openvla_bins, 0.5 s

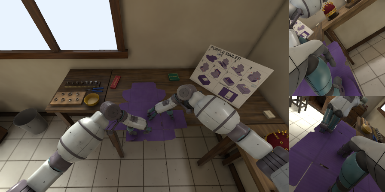R 108 141 819, -1 65 76, -100 1 -1, 119, tips 21 -14 152, 30 130 154, 6 130 154. L -24 220 749, 11 66 74, -99 10 6, 19, tips 25 -30 133, 25 -86 135, 8 -55 93. Base. Head 0 49. Camera 729, 0 -66 -75

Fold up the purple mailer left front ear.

128 128 128 128 128 128 255 128 128 128 128 128 128 128 128 129 128 129 129 128 128 128 40 127 128 128 128 128 128 128 128 128 128 128 128 128 128
